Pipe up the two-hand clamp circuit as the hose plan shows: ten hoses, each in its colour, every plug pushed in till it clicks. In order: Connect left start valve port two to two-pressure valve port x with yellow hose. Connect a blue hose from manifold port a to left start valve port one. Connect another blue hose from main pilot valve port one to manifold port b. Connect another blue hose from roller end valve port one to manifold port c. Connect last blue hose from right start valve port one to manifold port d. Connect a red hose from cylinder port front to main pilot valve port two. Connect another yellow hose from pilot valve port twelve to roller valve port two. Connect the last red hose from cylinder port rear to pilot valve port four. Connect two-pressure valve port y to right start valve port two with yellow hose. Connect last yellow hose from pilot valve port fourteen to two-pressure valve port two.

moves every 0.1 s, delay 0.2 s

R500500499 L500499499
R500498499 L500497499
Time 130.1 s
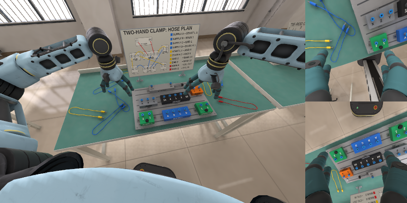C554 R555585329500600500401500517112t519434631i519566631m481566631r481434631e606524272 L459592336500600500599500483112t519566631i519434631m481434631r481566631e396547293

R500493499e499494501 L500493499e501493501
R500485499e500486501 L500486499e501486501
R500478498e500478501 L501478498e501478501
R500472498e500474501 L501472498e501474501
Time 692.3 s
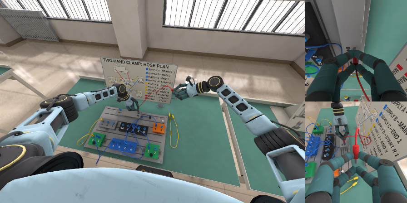C554 R538622357424560524531500595006t518489630i519511630m481505630r481495630e602584270 L467667356536593494518500598000t518502630i519493632m481492633r481507633e415582299

hold
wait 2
L499500498
hold
hold
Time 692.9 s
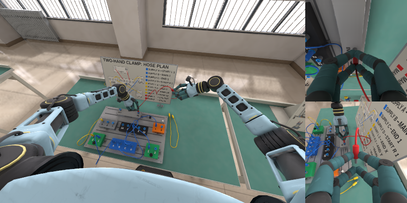C554 R538622357424560524531500595006t518489630i519511630m481505630r481495630e602584270 L467668356536593494518500598000t518502630i519493632m481492633r481507633e415582298

hold
hold
hold
hold
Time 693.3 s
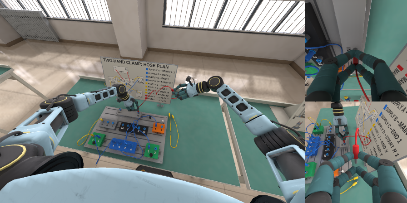C554 R538622357424560524531500595006t518489630i519511630m481505630r481495630e602584270 L467668356536593494518500598000t518502630i519493632m481492633r481507633e415582298

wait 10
L500501498
L500503497
L500505496
L500506497
L500507498
L500508499
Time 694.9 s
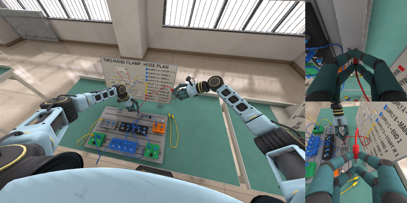C554 R538622357424560524531500595006t518489630i519511630m481505630r481495630e602584270 L467669355536593494518500598000t518502630i519493632m481492633r481507633e415583298

L500509499
L500510499t500469476i500546456m500547456r500453454
L500511499t500472480i500543463m500544463r500455461
L499512499t500475483i500539469m500540469r500459467
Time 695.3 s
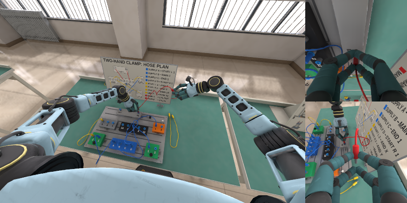C554 R538622357424560524531500595006t518489630i519511630m481505630r481495630e602584271 L467671356537593494518500598000t518502630i519493632m481492633r481507633e416584299

Lt500478487i500535475m500536475r500463474
L500509498t500482489i500530480m500531480r500468479
Lt500485492i500525485m500526485r500473484
Lt500489495i500519490m500521490r500479489
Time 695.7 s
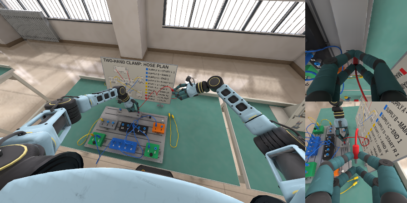C554 R538622358424560524531500595006t518489630i519511630m481505630r481495630e602584271 L467671356537593494518499598000t518502631i519493632m481491633r481507633e417584299

Lt500493497i500513494m500514494r500486493
Lt500493497i500512494r500486494
hold
Lm500514495
hold
hold
Li500513495
hold
hold
Li500513494
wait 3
L500505498
L500502498
L500500498
L500498498t500493497
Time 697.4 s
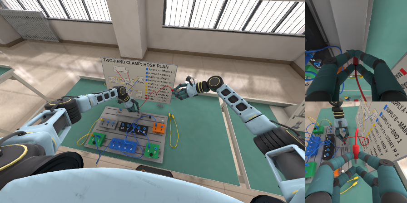C554 R538622357424560524531500595006t518489630i519511630m481505630r481495630e602584271 L467671356537593494518500598000t518503631i519492633m481490632r481508633e417584299

L500498498t500498498i500508496m500509496r500491496
Lt500506499i500499497m500501497r500500497
L500499498t500511499i500494498m500495498r500507498
Li500493499m500494499r500508498
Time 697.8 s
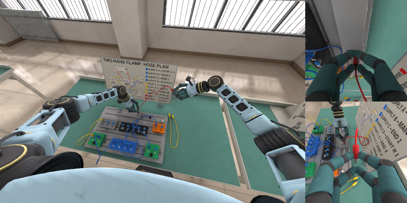C554 R538621357424560524531500595006t518489630i519511630m481505630r481495630e602584270 L467671355536593494518500598000t518506631i519492631m481490632r481508632e416583298

Lm500494499r500507499
Ri499473485 Lm500497500r500503500
hold
L500498499
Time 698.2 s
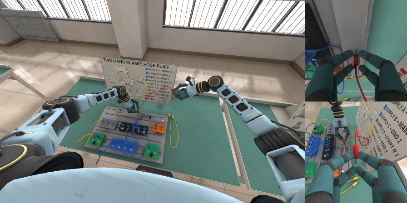C554 R538621357424560524531500595006t518489630i519510630m481505630r481495630e602584270 L467670355536593494518500598013t518514631i519486631m481485631r481515631e416583298

L498491499
L495482499500499501500
L492468499500496502500
L491458497500490503500e476476498
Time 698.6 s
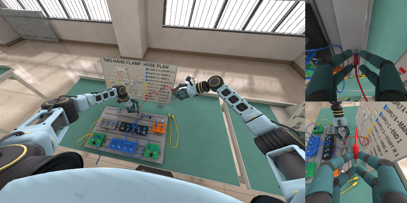C554 R538622357424560524531500595005t518489630i519510630m481505630r481495630e602584270 L466668355535593494517500598013t518515631i519485631m481485631r481515631e414582298

L494454493500479507500
L499455489500468510500
L504459485499459510500
L507464484497455509500
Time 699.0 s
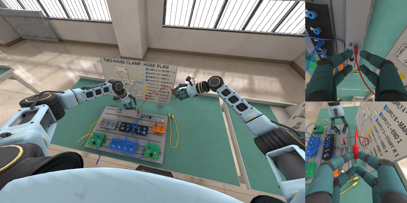C554 R538622357424560524531500595005t518489630i519510630m481505630r481495630e602584270 L464653354528596502495500600013t518515631i519485631m481485631r481515631e404573296

L508469485496453508500
L509471486495453507500
L510472487495453506500
L511472488494453505500
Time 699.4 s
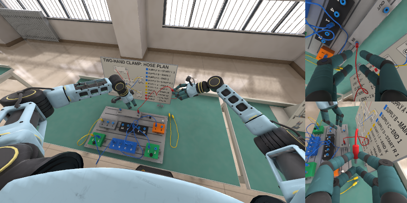C554 R538622357424560524531500595005t518489630i519510630m481505630r481495630e602584270 L467639348513599511436500577013t518515631i519485631m481485631r481515631e401569295

L512473489493453505500
R499499498 L513473489492453504500e516495514
R492499495500500498500 L512473491491453503500
R482499490499499496500 L512474492490454502500
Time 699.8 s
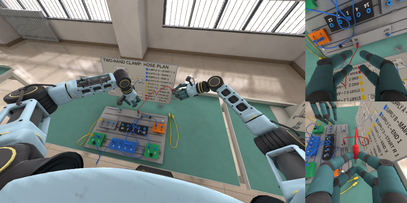C554 R537622357424561524531500595005t518489630i519510630m481505630r481495630e602584270 L471630345502600507404500528013t518515631i519485631m481485631r481515631e405567299

R467499482497499492500 L512474493488454500500
R453500475496498488500 L511474494486455498500
R440500469495498484500 L510474495485455496500
R433500466495497482500 L509474496484456493500
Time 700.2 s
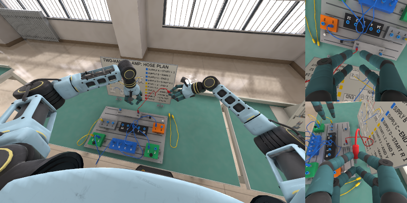C554 R525622350431570521529500596005t518489630i519510630m481505630r481495630e601583271 L475620342503600493404501471013t518515631i519485631m481485631r481515631e409566302

R434499467495497483500 L507475496482458490500
R441499469495498485500e467488528 L506477497481460485500e490499494
R455499475496498488500 L505479496481463481500
R469499482498499491500 L504480496482465477500
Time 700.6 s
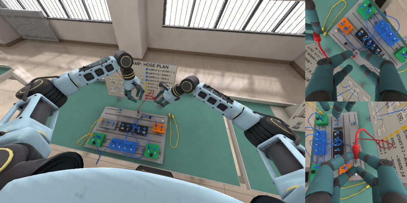C554 R505623340445582515526500596005t518489630i519510630m481505630r481495630e592580280 L478612341521596479428500431013t518515631i519485631m481485631r481515631e409566302

R483499489499499495500 L502482495484469476500
L501485495487472476500
L501489496492479481500
L501492497495485486500
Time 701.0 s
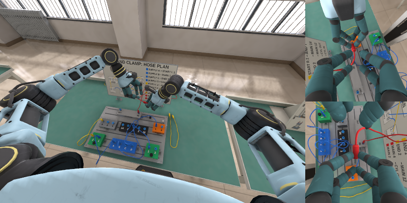C554 R497623335452587513525500597005t518489630i519510630m481505630r481495630e586578284 L480605340556580477461500408013t518515631i519485631m481485631r481515631e400567294

L501495497498492492500
L501498498499496496500
hold
hold
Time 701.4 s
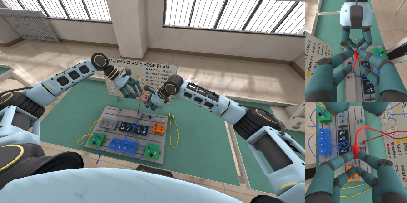C554 R497623335452587513525500597005t518489630i519510630m481505630r481495630e586578284 L480603340568571482475500403013t518515631i519485631m481485631r481515631e395568289

hold
hold
hold
L502500498
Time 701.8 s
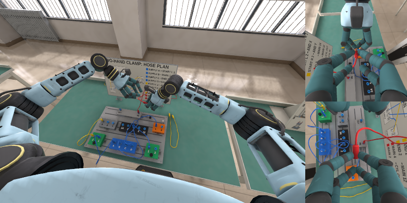C554 R497623335452587513525500597005t518489630i519510630m481505630r481495630e586578284 L480603340568571482475500403013t518515631i519485631m481485631r481515631e395568289

hold
hold
L501499498
hold
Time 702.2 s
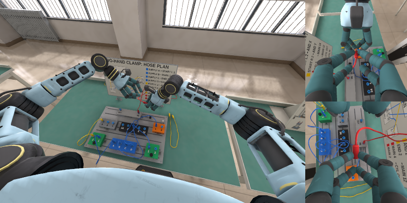C554 R497623335452587513525500597005t518489630i519510630m481505630r481495630e586578284 L480603339568571482475500403013t518515631i519485631m481485631r481515631e395568289

hold
L504505497
L508511496500501499500
L512517494
L514520494500501499500
L514519494
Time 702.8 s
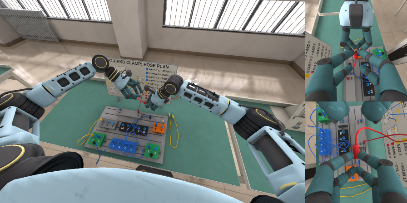C554 R497623335452587513525500597005t518489630i519510630m481505630r481495630e586578284 L482606339569570482474500403013t518515631i519485631m481485631r481515631e396569289

Rt500516493i499473484 L512515495
L510511496
L508509496
L506505497
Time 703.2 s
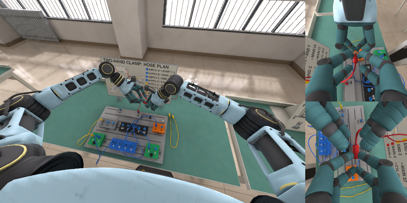C554 R497623335452587513525500597006t518489630i519510630m481505630r481495630e586578284 L486612337569570481473500404013t518515631i519485631m481485631r481515631e398572290

L503502498
hold
Lt500496500i500505500m500504500r500495500
hold
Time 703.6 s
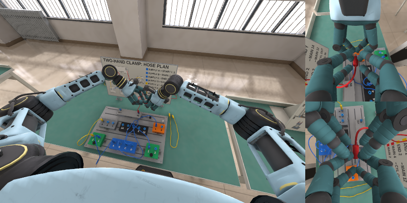C554 R497623335452587513525500597006t518488630i519510630m481505630r481495630e586578284 L488614337569570481474500404013t518515631i519485631m481485631r481515631e399573290

Lm500505500
Lt500496500i500505500m500505500r500495500
Lt500496500i500505500m500505500r500495500
Lt500496500i500505500m500505500r500495500
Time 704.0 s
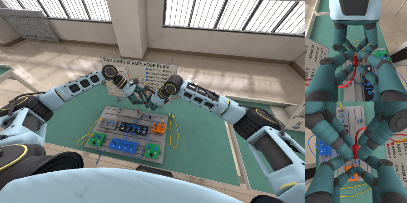C554 R497623335452587513525500597006t518488630i519510630m481505630r481495630e586578284 L488614337569570481474500404002t518509631i519491631m481490631r481509631e399573290

Lt500496500i500505500m500505500r500495500
Lt500496501i500505500m500506500r500494500
Lt500495500i500506500m500507499r500493499
Lt500494499i500506499m500503498r500494498
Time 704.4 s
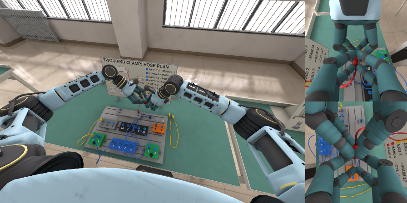C554 R497623335452587513525500597006t518488630i519510630m481505630r481495630e586578284 L488614337569570481474500404000t518507632i519494632m481491632r481508633e399573290

R501499499 Lt500494497i500509496m500511495r500489495
Lt500492496i500513494m500514494r500486494
hold
hold
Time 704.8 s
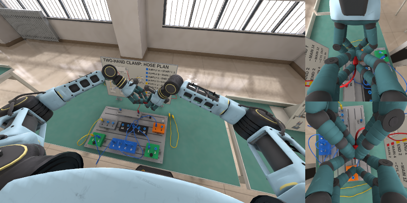C554 R497623335452587513525500597006t518488630i519510630m481505630r481495630e586578284 L488614337569570481474500404000t518505632i519494633m481490633r481508633e399573290

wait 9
Rt501517492i499474485
Ri499474485
Ri499474485
Rt500514494i499478488m500480488r500520488
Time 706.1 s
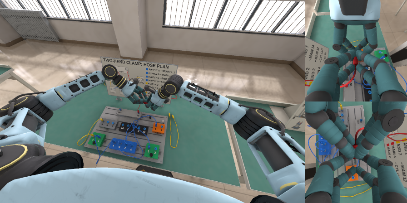C554 R497623335452587513525500597006t519488630i519510630m481505630r481495630e586578284 L488614337569570481474500404000t518505632i519494633m481490633r481508633e399573290

Rt500505498i500491496m500492496r500508496
Rt500499500i500501500m500501500r500499500
Rt500497500i500503500m500503500r500497500
Rt500496500i500505500m500505500r500495500
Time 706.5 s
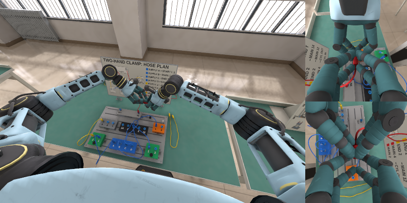C554 R497623335452587513525500597008t519487630i519511630m481506630r481494630e586578284 L488614337569570481474500404000t518505632i519494633m481490633r481508633e399573290

Rt500493500i500508500m500511500r500490500
Rr500490501 Lt500491496i500514493m500516493r500485493
Rt500497501i500504501m500508501 Li500515493m500517493r500484493
R502499498t500500501 Lt500490496i500516492m500518492r500482492
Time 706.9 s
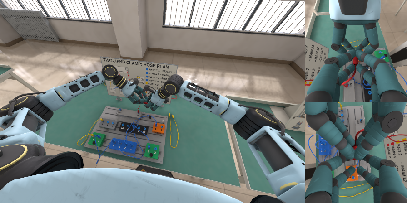C554 R497623335452587513525500597019t519482631i519517630m481512630r481487630e586578284 L488615337569570481474500404000t518505632i519494633m481490633r481508633e399573290

R506495497t500501500 Lt500489495i500517491m500520491r500481491
R513491495m500502500 Lt500488494i500519490m500521490r500480490
R524492492501500503500r500499500 Lt500488494i500520489m500522489r500479489
R535499490502501507500m500501500 L501500498t500487493i500521488m500523488r500477488
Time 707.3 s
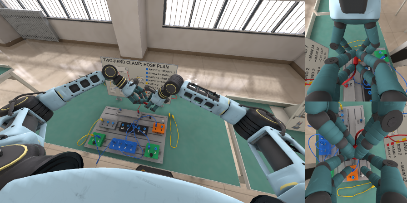C554 R499621335452587513525500597022t519481631i519519631m481518631r481482631e588577283 L488615337569570481474500404000t518505632i519494633m481491633r481508633e399573290

R543512488503501513500 L501502496501504503500t500486493i500522487m500525487r500476487
R548524487504501517500 L501505494503508508500t501485492i500523486m500526486r500475486
R550532486505502519500 L501511491506515514500i500524486m500527485r500474485
R551536486506502520500 L500516487509520519500t500484491i500525485m500528484r500473484
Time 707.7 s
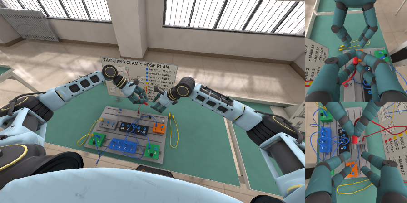C554 R510623332443581516526500596022t519481631i519519631m481519631r481481631e603581272 L488615337567571480471500404000t518505631i519494632m481491633r481508633e400573291

R551537486506502520500 L498522484513526524500t500483491i500526484m500529483r500472483e521494520
R550537487506502520500 L496525481517530527500t500483490i500528483m500530482r500471482
R546534488506502518500 L493528479521533527500t500482490i500529482m500531481r500470481
R540530490506502516500 L491531478524534525500t500481489i500530481m500532480r500469480
